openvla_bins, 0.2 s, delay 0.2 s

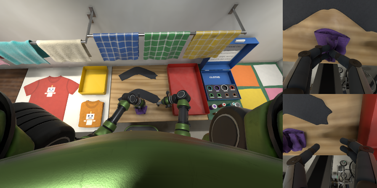R 180 96 943, -14 36 92, 99 5 13, 52, tips 0 -35 145, 12 34 146, -12 34 146. L -15 111 957, 0 37 93, 100 0 0, 0, tips 0 6 142, 12 -8 144, -12 -8 144. Base. Head 0 69. Camera 1015, 0 -36 -93

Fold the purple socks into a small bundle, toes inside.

128 128 128 128 128 128 107 128 128 128 128 128 128 128 128 128 134 130 134 129 129 130 0 128 128 128 128 128 128 128 128 128 128 128 128 128 128
